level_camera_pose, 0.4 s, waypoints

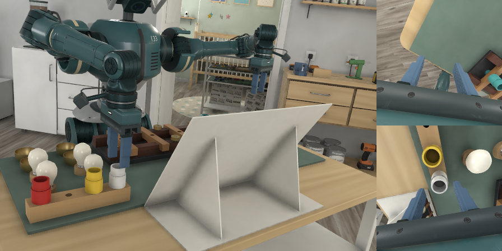R -126 328 760, 0 100 0, -57 0 82, 54. L 289 254 1345, 0 100 -1, -57 -1 -82, 56. Base. Camera 444, 3 30 95, 100 -10 0
R468582440500600500443500582054 L572563586500600499443499418056 B500500500

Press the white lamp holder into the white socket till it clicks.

R469585440
